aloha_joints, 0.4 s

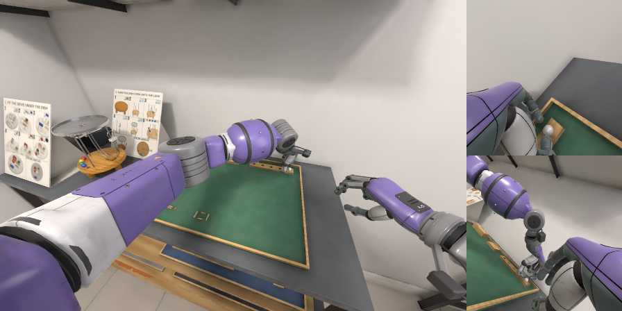R joints 88 67 -72 121 37 -14 38, 535 -108 113, 44 43 -79, 57 55 62, 26, tips 15 26 124, 24 67 125, 6 68 125, -10 40 66. L joints 105 15 -78 55 56 -56 32, 714 48 20, 0 0 -100, -97 22 0, 12, tips 18 -27 106, 17 -66 108, 6 -43 74, -10 -41 66. Torso joints 387. Base. Head 26 35. Camera 179 38 433, 73 35 -58, 43 -90 0
[1.841, 0.262, -1.365, 0.967, 0.969, -0.979, 0.563, 0.13, 0.018, -0.027, 0.106, 0.017, -0.066, 0.108, 0.006, -0.043, 0.074, -0.010, -0.041, 0.066, 1.537, 1.175, -1.264, 2.111, 0.649, -0.237, 0.666, 0.27, 0.015, 0.026, 0.124, 0.024, 0.067, 0.125, 0.006, 0.068, 0.125, -0.010, 0.040, 0.066, 0.387, 0.000, 0.000, 0.000, 0.448, 0.620]

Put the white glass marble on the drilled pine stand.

[1.834, 0.249, -1.400, 0.943, 0.975, -0.942, 0.575, 0.13, 0.018, -0.028, 0.106, 0.017, -0.066, 0.107, 0.006, -0.044, 0.074, -0.010, -0.041, 0.065, 1.534, 1.174, -1.264, 2.108, 0.647, -0.235, 0.666, 0.27, 0.015, 0.026, 0.124, 0.024, 0.067, 0.125, 0.006, 0.068, 0.125, -0.010, 0.040, 0.067, 0.388, 0.000, 0.000, 0.000, 0.446, 0.620]
